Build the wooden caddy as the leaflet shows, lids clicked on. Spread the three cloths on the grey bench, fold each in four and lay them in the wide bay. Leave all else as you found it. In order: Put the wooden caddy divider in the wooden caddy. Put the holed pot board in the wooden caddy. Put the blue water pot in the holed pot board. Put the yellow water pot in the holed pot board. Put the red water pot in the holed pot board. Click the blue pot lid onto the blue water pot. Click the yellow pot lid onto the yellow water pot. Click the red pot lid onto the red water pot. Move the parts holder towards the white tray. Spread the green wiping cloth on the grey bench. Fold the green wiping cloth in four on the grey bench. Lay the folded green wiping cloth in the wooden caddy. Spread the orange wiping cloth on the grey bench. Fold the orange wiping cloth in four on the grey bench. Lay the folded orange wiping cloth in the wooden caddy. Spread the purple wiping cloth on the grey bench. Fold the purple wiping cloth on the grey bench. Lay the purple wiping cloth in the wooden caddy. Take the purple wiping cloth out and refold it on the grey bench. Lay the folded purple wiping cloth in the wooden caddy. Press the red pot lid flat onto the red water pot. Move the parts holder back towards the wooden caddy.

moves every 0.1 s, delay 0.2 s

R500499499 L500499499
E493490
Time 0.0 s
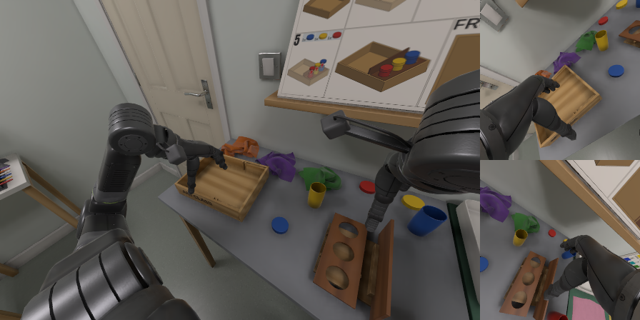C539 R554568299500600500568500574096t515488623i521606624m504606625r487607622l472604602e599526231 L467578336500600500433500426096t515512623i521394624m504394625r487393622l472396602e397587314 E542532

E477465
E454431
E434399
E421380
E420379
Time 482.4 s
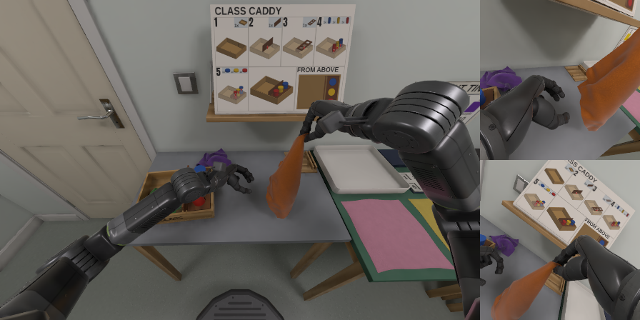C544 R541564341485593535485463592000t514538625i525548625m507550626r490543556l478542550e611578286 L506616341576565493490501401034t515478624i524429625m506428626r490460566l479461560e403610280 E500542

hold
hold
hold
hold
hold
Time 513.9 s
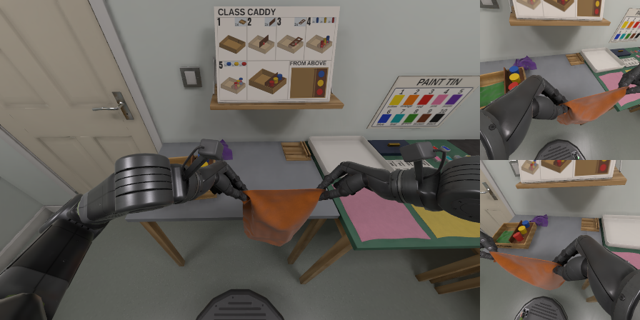C544 R547584311435576497507510599000t514539625i524547625m507549626r490543556l478542550e634544236 L499584311564576492501489401000t516461626i525451625m507451627r490457556l478458551e405592300 E500542

hold
hold
hold
hold
hold
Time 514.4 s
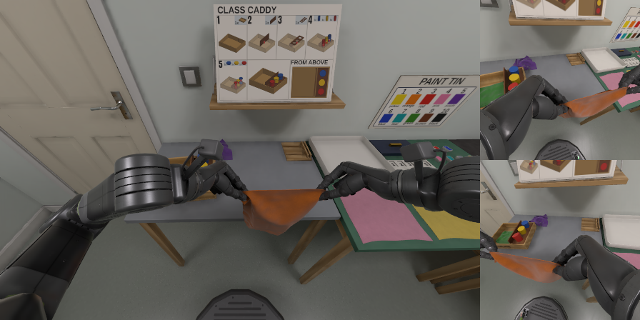C544 R547584311435576497507510599000t514539625i524547625m507549626r490543556l478542550e634544234 L499584311564576491501488401000t516461626i525451625m507451627r490457556l478458551e405592298 E500542

hold
R499504501500499500500 L499504500
R499509501499498500500 L499509501500501500500
R498512502499498500500 L498513502
R498513503499497500500 L498514503499501500500
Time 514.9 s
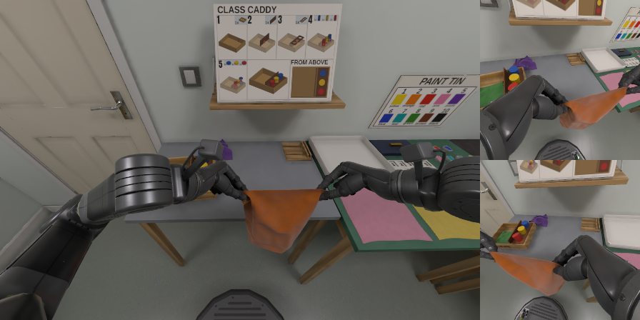C544 R547585311435576496507510599000t514539625i524547625m507549626r490543556l478542550e634544234 L499585310564576491500488401000t516461626i525451625m507451627r490457556l478458551e405592298 E500542

R499515503499497500500 L498516503
R499516503499497500500 L499517503499501499500
R499517503499497499500 L499518502
R498518503499496499500 L498519503500502500500
R498519504499496500500 L499520504500502500500
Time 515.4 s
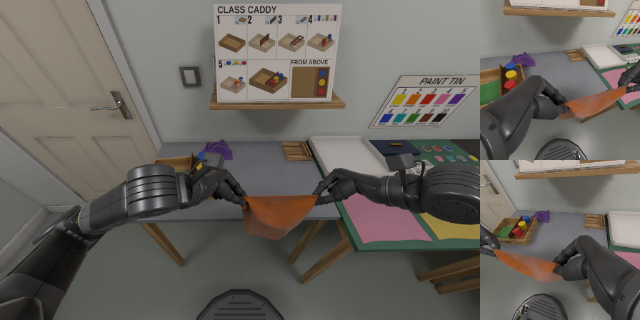C544 R547593312435576492502512599000t514539625i524547625m507549626r490543556l478542550e635550237 L499593312564576489499487401000t516461626i525451625m507451627r490457556l478458551e402597292 E500542

R499520505499496500500 L499520505499501500500
R500520508499498499500 L499520507
R500519511499499498500 L500519511500500501500
R500519513499500498500 L500520513500501502500
R500520513499500498500 L500520513499501502500
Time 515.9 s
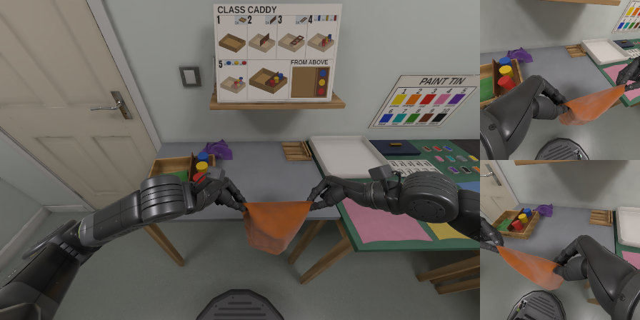C544 R547602314436576486495514599000t514539625i524547625m507549626r490543556l478542550e634561241 L499602313564576487496486401000t516461626i525451625m507451627r490457556l478458551e398602286 E500542

R500520514500500498500 L500520513
R500520514500500497500 L501520513499500501500
R500520514 L501521514499500502500
R500520513499500498500 L500520514500500502500
R500521514499500498500 L500521514500500502500e502502500
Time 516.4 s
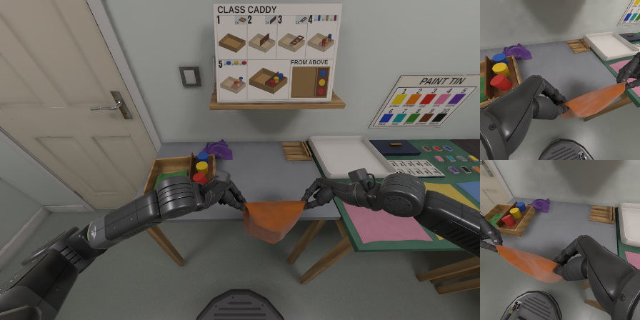C544 R547613320439577485495515599000t514539625i524547625m507549626r490543556l478542550e631574246 L499613320561578485496484401000t516461626i525451625m507451627r490457556l478458551e398605283 E500542

R500520514500500498500 L500521513500500502500e502501501
R500521513500500498500 L501520514499500502500
R500520514500500497500 L501520514
R500518515499500497500 L500517516500500502500
R500514518499500498500 L500515518500500502500
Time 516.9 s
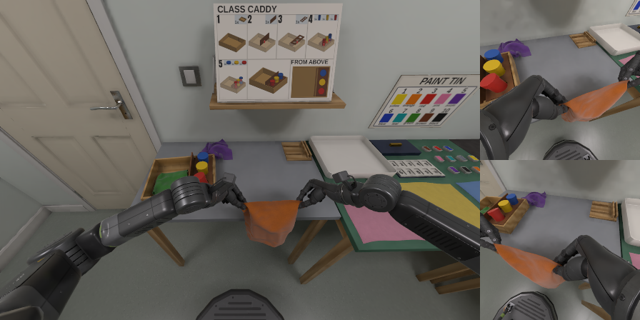C544 R548625328442579484495517598000t514539625i524547625m507549626r490543556l478542550e627584250 L500625328558580484496483402000t516461626i525451625m507451627r490457556l478458551e400606283 E500542

R501511519500499498500 L501511519499500502500
R501510521500499497500 L501510520499500502500
R501509521 L501508520500500502500
R500508520499500498500 L502508520500500502500
R501507519499500498500 L501508519499500502500
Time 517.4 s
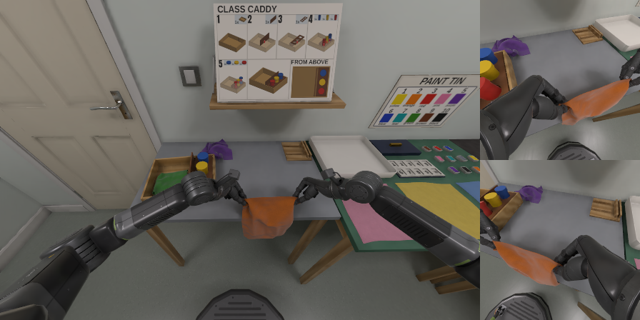C544 R549633337445582482495518598000t514539625i524547625m507549626r490543556l478542550e622592257 L501633337555582482496481402000t516461626i525451625m507451627r490457556l478458551e404606285 E500542

R501507518500500497500 L501507518499500502500
R500507517500500497500 L500507517500500502500
R500506515 L501506516500501502500
R500505514500500498500 L501506514
R500505513500500498500 L501505513500500501500
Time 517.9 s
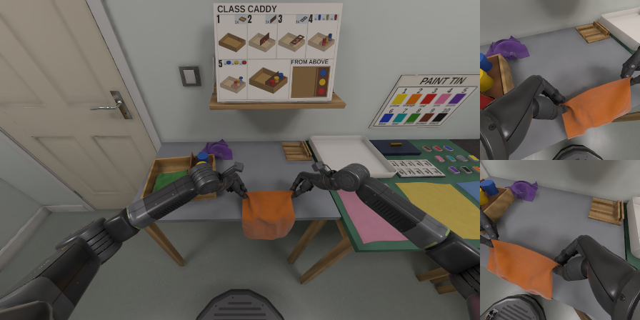C544 R550638347449583480495520598000t514539625i524547625m507549626r490543556l478542550e616596265 L502637347552583481496480402000t516461626i525451625m507451627r490457556l478458551e409605290 E500542

R500504512 L500504511500500501500
R500504510500500499500 L500503510500500501500
L500502506
R499500501
hold
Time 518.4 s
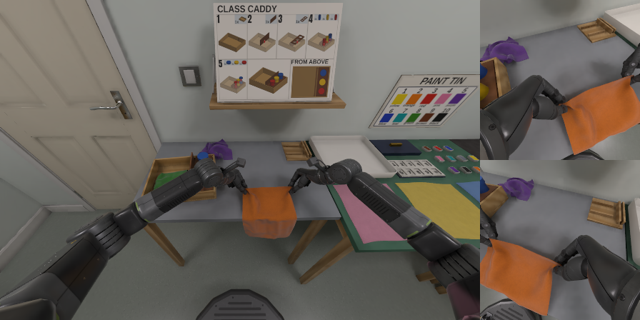C544 R550641354450584480495521598000t514539625i524547625m507549626r490543556l478542550e612598270 L502641354550584480496479402000t516461626i525451625m507451627r490457556l478458551e413604293 E500542

hold
hold
hold
hold
hold
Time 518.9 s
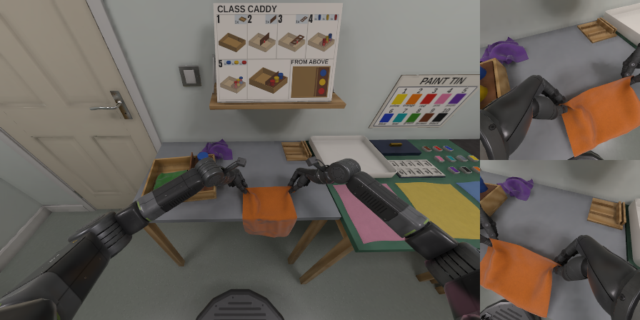C544 R550641355451585480495521598000t514539625i524547625m507549626r490543556l478542550e611598270 L503641354549585480496479402000t516461626i525451625m507451627r490457556l478458551e414604293 E500542

L499498498
hold
hold
hold
hold
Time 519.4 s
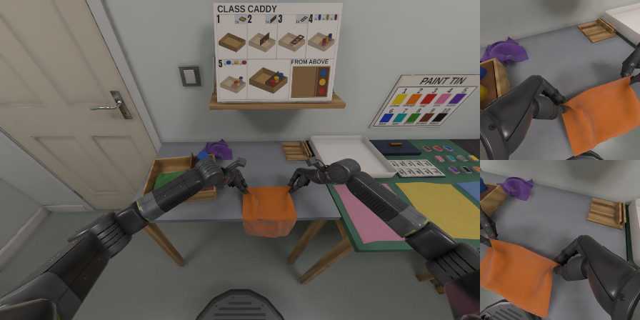C544 R550641355451585480495521598000t514539625i524547625m507549626r490543556l478542550e611598270 L503641354550585480496479402000t516461626i525451625m507451627r490457556l478458551e414604293 E500542

hold
hold
hold
hold
hold
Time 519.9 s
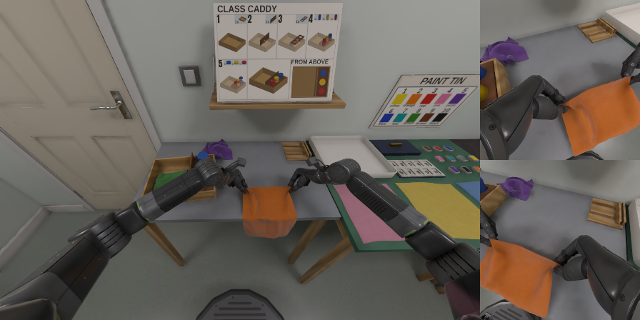C544 R550641355451585480495521598000t514539625i524547625m507549626r490543556l478542550e611598270 L503641354550585480496479402000t516461626i525451625m507451627r490457556l478458551e414604293 E500542

hold
hold
B504500500
B515500500
B530500500
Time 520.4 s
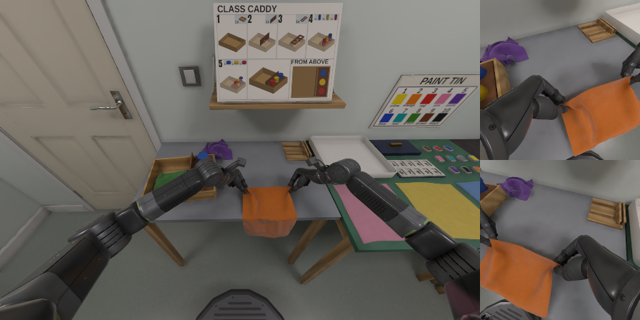C544 R550641355451585480495521598000t514539625i524547625m507549626r490543556l478542550e611598270 L503641354550585480496479402000t516461626i525451625m507451627r490457556l478458551e414604293 E500542

B541500500
B544500501
B538500501
B526500500
hold
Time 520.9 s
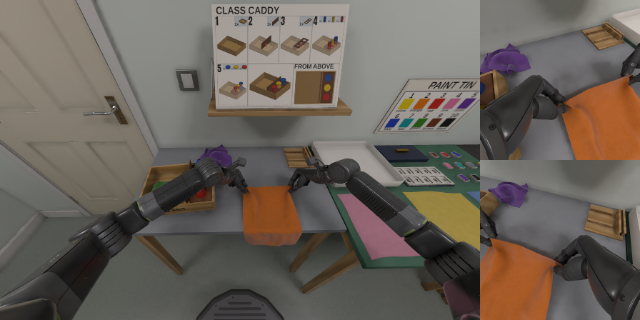C544 R551641355451585480495521598000t514539625i524547625m507549626r490543556l478542550e611598274 L503641355550585480496479402000t516461626i525451625m507451627r490457556l478458551e414605296 E500542

hold
hold
hold
hold
hold
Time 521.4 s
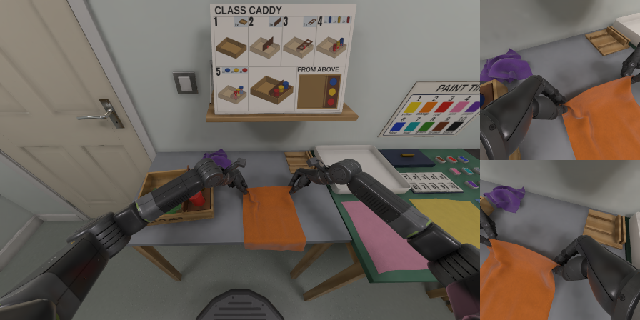C544 R551641354451585480495520598000t514539625i524547625m507549626r490543556l478542550e612598269 L503640353550585480496479402000t516461626i525451625m507451627r490457556l478458551e413605292 E500542

hold
hold
hold
hold
hold
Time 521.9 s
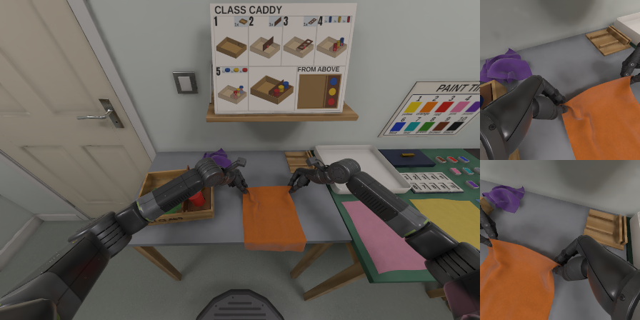C544 R550641355451585480495521598000t514539625i524547625m507549626r490543556l478542550e611598270 L503641354550584480496479402000t516461626i525451625m507451627r490457556l478458551e414604293 E500542

hold
hold
hold
hold
L499499500
R499500503 L499500503
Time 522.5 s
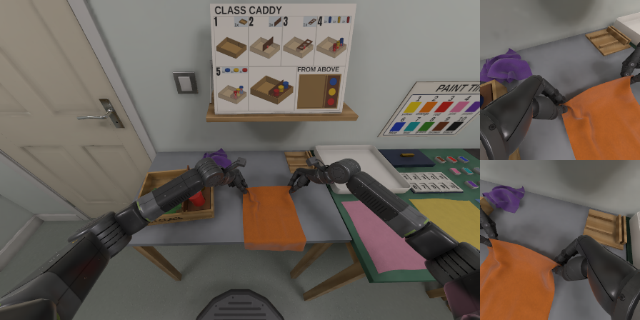C544 R550641355451585480495521598000t514539625i524547625m507549626r490543556l478542550e611598270 L503641354550585480496479402000t516461626i525451625m507451627r490457556l478458551e414604293 E500542

R499500507 L499500507
R499501510499500499500 L499501510499500500500
R499501511 L499502512499500501500
R499502513499500499500 L499502513499500501500
R499502514 L499502514
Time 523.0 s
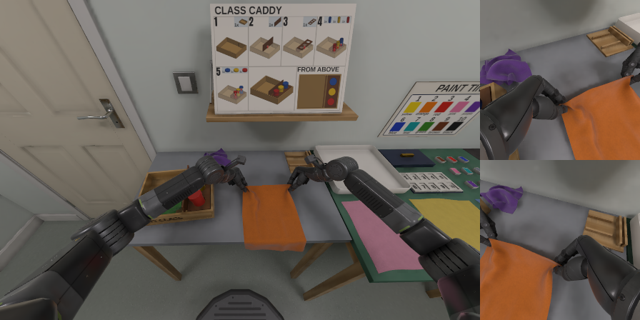C544 R550642358451585479495522598000t514539625i524547625m507549626r490543556l478542550e610598272 L502642357549584479496478403000t516461626i525451625m507451627r490457556l478458551e415604294 E500542

R499502515499500499500 L499503515499500501500
R500502515 L499503516
R500502516499500499500 L499503516
R499503515499500499500 L498503516499500501500
R499502515 L499502515
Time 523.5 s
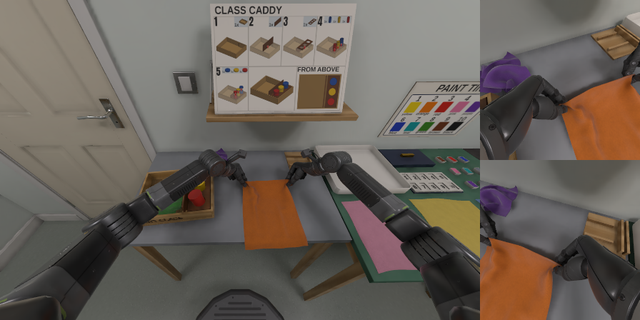C544 R551644366452585477496524597000t514539625i524547625m507549626r490543556l478542550e604599279 L502644365548585477496476403000t516461626i525451625m507451627r490457556l478458551e420602297 E500542

R499501515500500498500 L499501515
R500501514 L499502513500500501500
R500501513500500499500 L498501513
R500501510499500499500 L499501511
R499500508 L499500508499500500500
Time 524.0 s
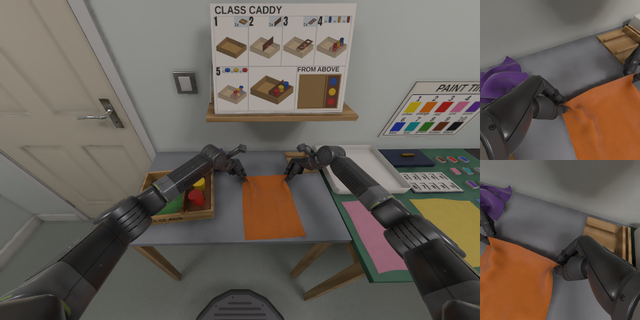C544 R551645374454585476496525597000t514539625i524547625m507549626r490543556l478542550e598598286 L502646373546585476496475403000t516461626i525451625m507451627r490457556l478458551e426599301 E500542

R499499504 L499499504
R499499501
hold
L499499499
hold
hold
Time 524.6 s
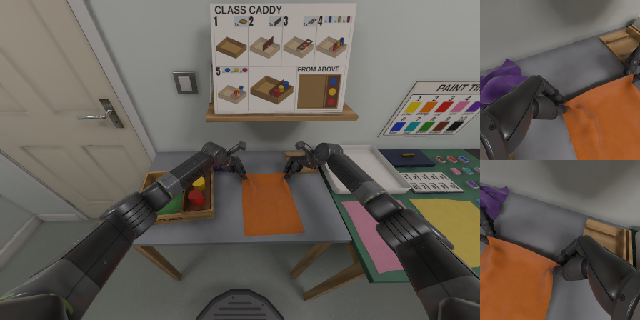C544 R551646377454585475496526597000t514539625i524547625m507549626r490543556l478542550e595597289 L502646376546585475496474404000t516461626i525451625m507451627r490457556l478458551e429598302 E500542

hold
R500493494 L500494494
R501488489500501500500 L501488489
R502484485500502501500 L500484485500500499500
R501483483500503501500 L501483483500501499500
R502481482500503501500 L500482482500501499500e486498498
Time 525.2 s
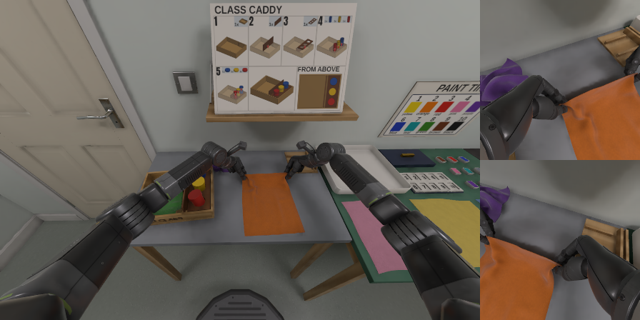C544 R551643374454585476497526597000t514539625i524547625m507549626r490543556l478542550e597597287 L502643374546585475496474403000t516461626i525451625m507451627r490457556l478458551e427598302 E500542

R502480481500503501500 L502480481500501498500
R502479479500503501500 L501479480
R502477477500503501500 L502478478500501498500
R502477476499503501500 L501477477
R502476476499503501500e518489485 L501476476499501498500
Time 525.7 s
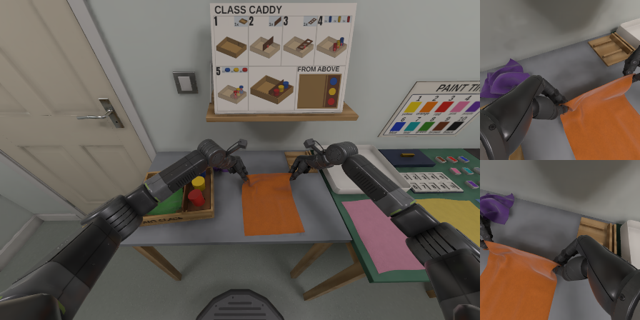C544 R553633365451585479502525597000t514539625i524547625m507549626r490543556l478542550e606596280 L503634364548584475494475403000t516461626i525451625m507451627r490457556l478458551e420598300 E500542

R502475476500503501500 L502475475499502498500
R502474475500504501500 L502474475
R502474474499504501500 L502474475499501498500
R503472474499505502500 L503472475499501498500
R504471475498506502500 L503472475498501498500
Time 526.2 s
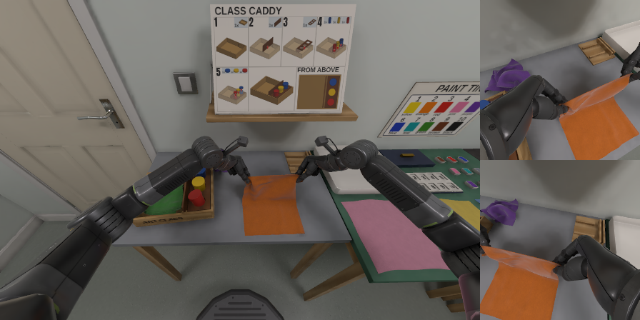C544 R554622353449584482508525596000t514539625i524547625m507549626r490543556l478542550e615591271 L505622352550583474492474404000t516461626i525451625m507451627r490457556l478458551e415597299 E500542

R505471475498506502500 L504471476497502498500
R505471476498506502500 L504472476497502498500
R504472476497506502500 L504472476497502499500e499490507
R504472475497506502500 L504472476497501499500
R504472476498506502500 L503472477497501498500
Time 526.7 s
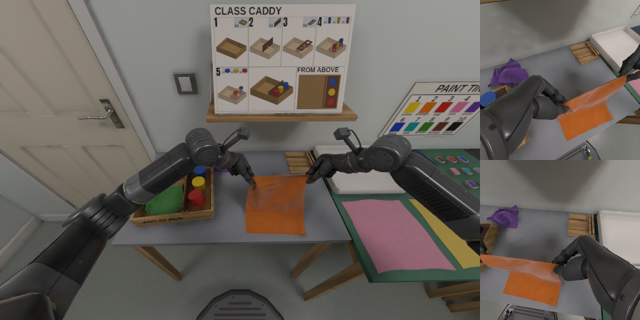C544 R556609342445582486517528595000t514539625i524547625m507549626r490543556l478542550e624583263 L507609341552580470489472405000t516461626i525451625m507451627r490457556l478458551e413595300 E500542

R504472476498506502500 L504472477497501498500
R503474477498506503500 L503474478498502499500
R504475478498505502500 L503475479498502499500
R504476479498505502500 L503476480497501498500
R503476481498505502500 L503477481
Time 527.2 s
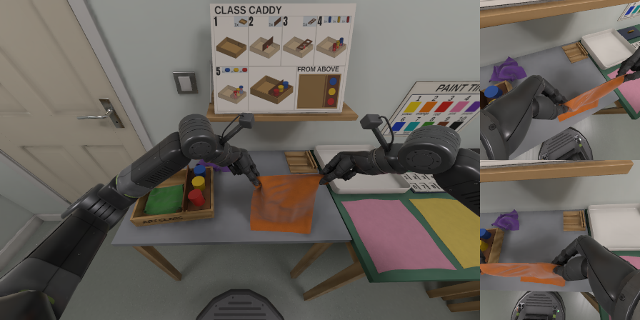C544 R558593328439579490527533591000t514539625i524547625m507549626r490543556l478542550e630573255 L509593328553577466487467406000t516461626i525451625m507451627r490457556l478458551e414590303 E500542

R502478482498505502500 L503479482498501499500
R502479483498504501500 L503480483498501499500
R503481484499504501500 L502482485498501499500
R502483486499503501500 L501483486498501499500
R501486488499503501500 L501486488
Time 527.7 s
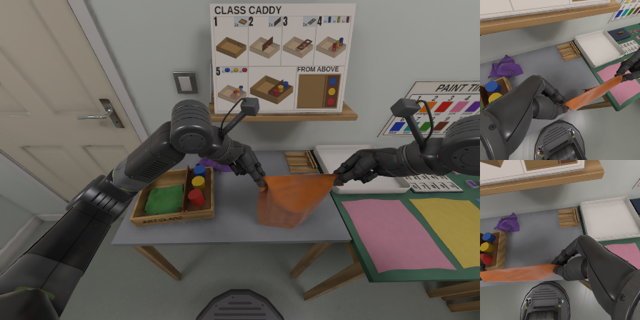C544 R560582319437577493534536587000t514539625i524547625m507549626r490543556l478542550e633563247 L511582319555575462485464408000t516461626i525451625m507451627r490457556l478458551e417585307 E500542

R500491493499502501500 L500491493499501499500
hold
R499499500
hold
hold
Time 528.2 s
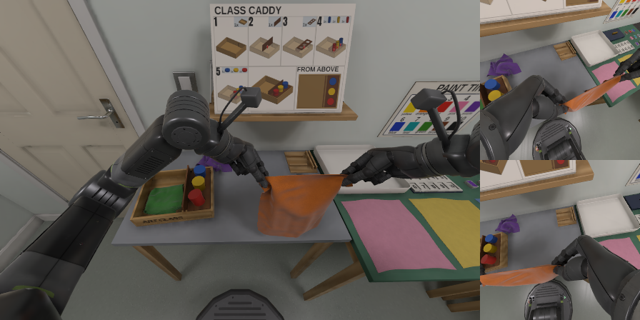C544 R561578315435576495537537585000t514539625i524547625m507549626r490543556l478542550e634556241 L512578315555573460483463409000t516461626i525451625m507451627r490457556l478458551e419583308 E500542

hold
hold
hold
hold
hold
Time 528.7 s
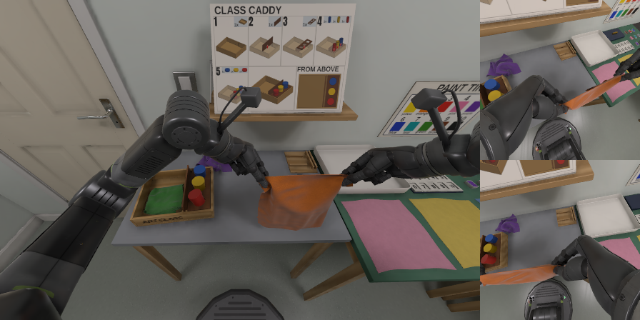C544 R561578315435576495537538585000t514539625i524547625m507549626r490543556l478542550e634556241 L512578315555573460483463409000t516461626i525451625m507451627r490457556l478458551e419583308 E500542

hold
hold
hold
hold
hold
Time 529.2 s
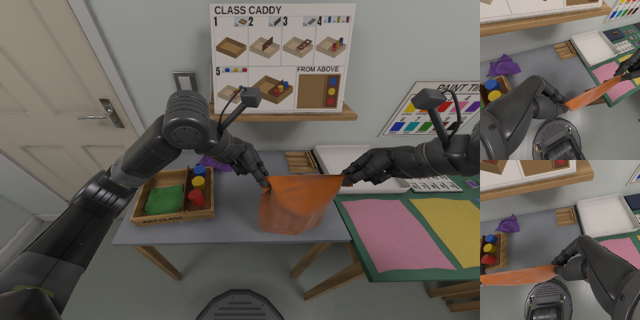C544 R561578315435576495537538585000t514539625i524547625m507549626r490543556l478542550e634556241 L512578315555573460483463409000t516461626i525451625m507451627r490457556l478458551e419583308 E500542

hold
hold
hold
hold
hold
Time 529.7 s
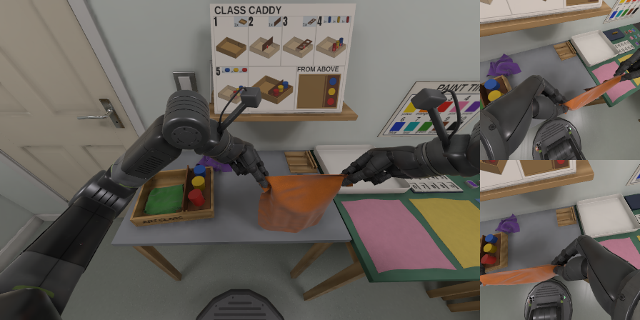C544 R561578315435576495537538585000t514539625i524547625m507549626r490543556l478542550e634556241 L512578315555573460483463409000t516461626i525451625m507451627r490457556l478458551e419583308 E500542

hold
hold
hold
hold
hold
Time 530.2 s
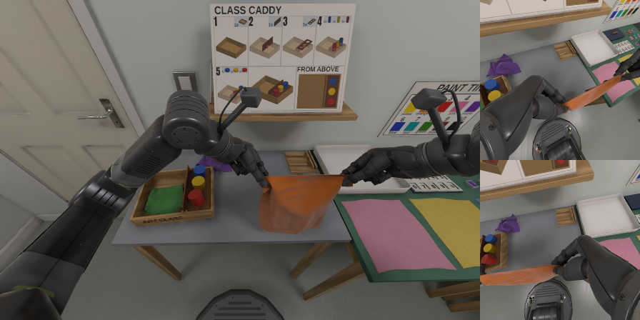C544 R561578315435576495537538585000t514539625i524547625m507549626r490543556l478542550e634556241 L512578315555573460483463409000t516461626i525451625m507451627r490457556l478458551e419583308 E500542

hold
hold
hold
hold
hold
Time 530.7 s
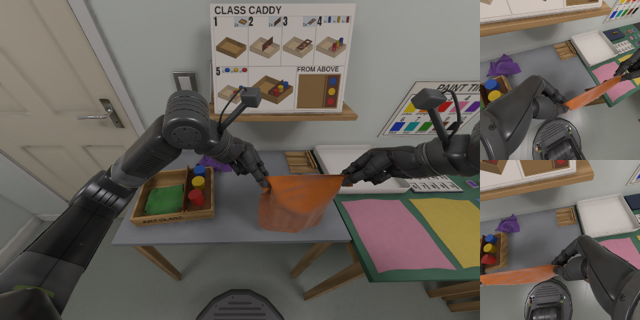C544 R561578315435576495537538585000t514539625i524547625m507549626r490543556l478542550e634556241 L512578315555573460483463409000t516461626i525451625m507451627r490457556l478458551e419583308 E500542

hold
hold
R499500499502500503500 L499499499
R499500498503500506500 L499499498
R500500496505500509500 L499499497500500499500
R500499496507500511500 L499499497500500498500
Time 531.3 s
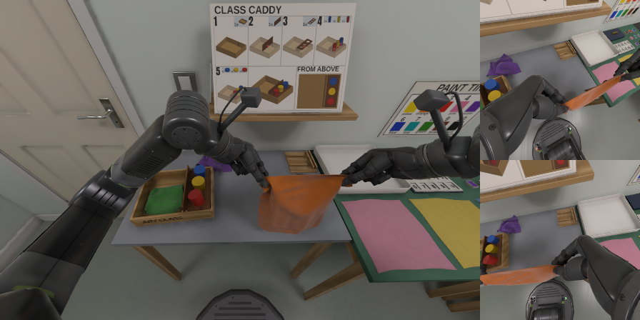C544 R561578315434575495536537586000t514539625i524547625m507549626r490543556l478542550e634553239 L512578315555573460483463409000t516461626i525451625m507451627r490457556l478458551e419583308 E500542

R501499497507500513500 L499499498
R501500497507500513500 L499500498500499499500
R502501498508501513500 L499500498499499499500
R501501497508501513500 L499500498499500498500
R501501497507500513500 L499499498
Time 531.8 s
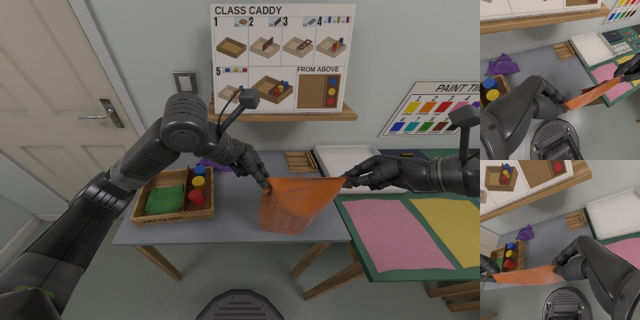C544 R561578314420559503528534590000t514539625i524547625m507549626r490543556l478542550e632535223 L512578314557572460483463409000t516461626i525451625m507451627r490457556l478458551e418584308 E500542

R500501497507500513500 L499500498500500498500
R500501498507500513500 L499499498
R500501498507500512500 L498499498
R500501497507500512500 L499499498500500499500
R500501497507500512500 L499500498500500498500
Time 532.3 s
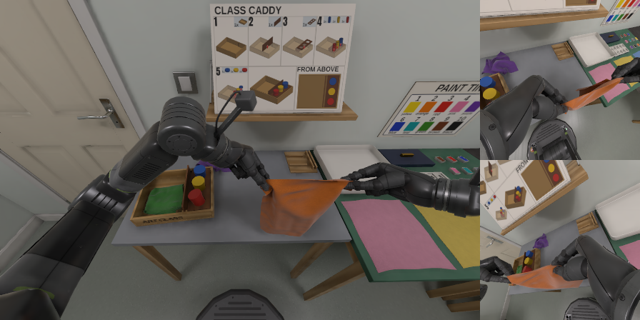C544 R561578313408538510521527594000t514539625i524547625m507549626r490543556l478542550e631538215 L512578313559570460482463409000t516461626i525451625m507451627r490457556l478458551e418585307 E500542

R500501498506500510500
R499501499504500507500e500522494 L498499499
R498500500502500504500
hold
R499500500
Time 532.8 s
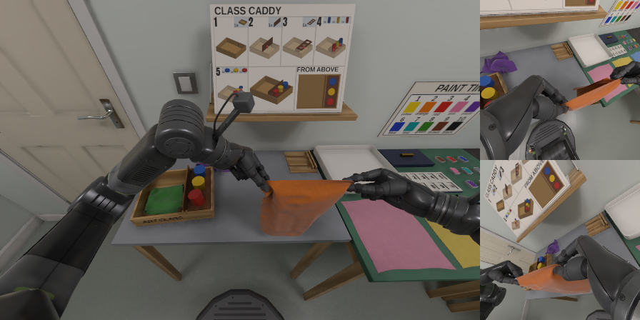C544 R561578312403521514518521596000t514539625i524547625m507549626r490543556l478542550e631550211 L512578312560569460482463409000t516461626i525451625m507451627r490457556l478458551e417586307 E500542

hold
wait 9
L499500501
hold
hold
hold
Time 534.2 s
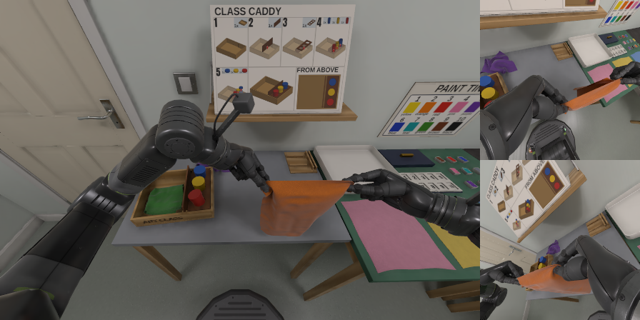C544 R561578312403520513518520596000t514539625i524547625m507549626r490543556l478542550e631552210 L512578313560569460482463409000t516461626i525451625m507451627r490457556l478458551e417586306 E500542

hold
hold
hold
R499498500499499497500
R499498501499497493500 L499499501500500501500
R499498501499496489500 L499499501501501503500
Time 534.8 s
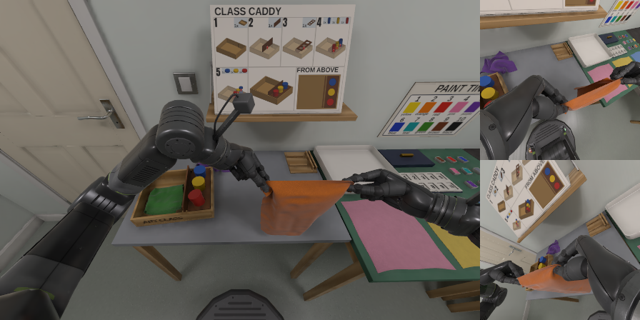C544 R561578312403520513518521596000t514539625i524547625m507549626r490543556l478542550e631552210 L512578313560569460482463409000t516461626i525451625m507451627r490457556l478458551e417586306 E500542

R499498501498495487500 L499499500501502504500
R499498501498494485500 L499499500501502504500
R499497502498494485500 L499499500501501504500
R499497502498495485500 L499500501502501504500
R498498501498495486500 L499500501502502504500
